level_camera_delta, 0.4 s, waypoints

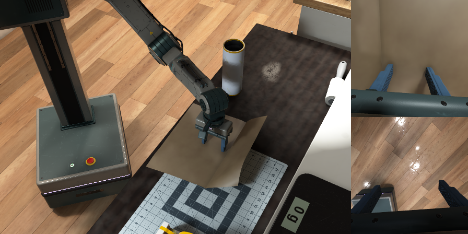R -908 1013 595, 0 100 0, -98 0 -22, 110. L 56 1126 870, 0 100 0, -86 0 52, 62. Camera 1141, -5 75 66, 100 6 0

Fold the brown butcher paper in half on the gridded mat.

L500504500500500500483
